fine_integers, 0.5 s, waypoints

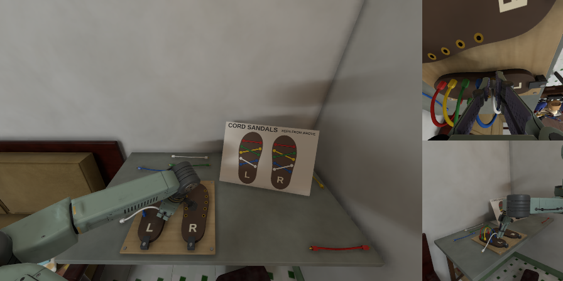R 585 206 54, 10 42 -90, -99 16 -3, 12. Base. Camera 244 6 608, 84 6 -54, 7 -100 0
58490,20617,5424,-17919,20945,3683,1171,0,0,0

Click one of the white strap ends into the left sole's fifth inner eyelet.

58481,20525,4307,-17966,21079,3543,0,26,-3,0
